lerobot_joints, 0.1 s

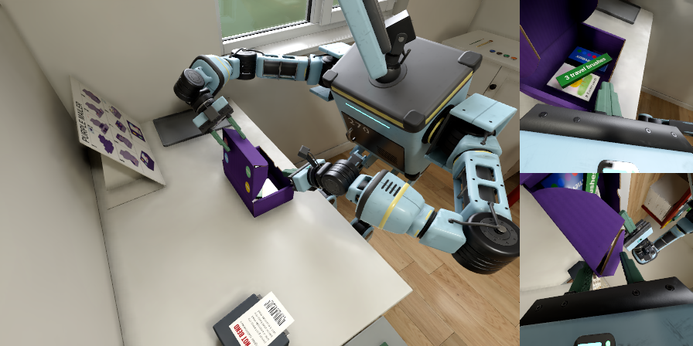R joints 130 41 -84 72 143 -82 -38, 580 -151 1012, -19 79 -58, -90 10 43, 48. L joints 121 38 -91 117 -86 33 -9, 468 -37 904, 10 -83 -55, -99 -11 -1, 0. Torso joints 305. Base. Camera 872 386 1512, -40 -56 -72, -81 59 -1
{"right_j1.pos": 130.1, "right_j2.pos": 41.1, "right_j3.pos": -84.4, "right_j4.pos": 72.3, "right_j5.pos": 143.4, "right_j6.pos": -82.0, "right_j7.pos": -38.4, "right_grip.pos": 44, "left_j1.pos": 121.3, "left_j2.pos": 37.6, "left_j3.pos": -91.0, "left_j4.pos": 116.7, "left_j5.pos": -86.0, "left_j6.pos": 32.7, "left_j7.pos": -8.9, "left_grip.pos": 0, "t1.pos": 305.0, "forward.pos": 0.0, "left.pos": 0.0, "turn_left.pos": 0.0}

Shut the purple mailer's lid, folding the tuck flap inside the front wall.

{"right_j1.pos": 129.9, "right_j2.pos": 44.3, "right_j3.pos": -83.8, "right_j4.pos": 79.3, "right_j5.pos": 139.5, "right_j6.pos": -77.2, "right_j7.pos": -40.3, "right_grip.pos": 43, "left_j1.pos": 121.1, "left_j2.pos": 37.0, "left_j3.pos": -91.7, "left_j4.pos": 116.0, "left_j5.pos": -86.2, "left_j6.pos": 33.4, "left_j7.pos": -8.9, "left_grip.pos": 0, "t1.pos": 304.5, "forward.pos": 0.0, "left.pos": 0.1, "turn_left.pos": 0.0}
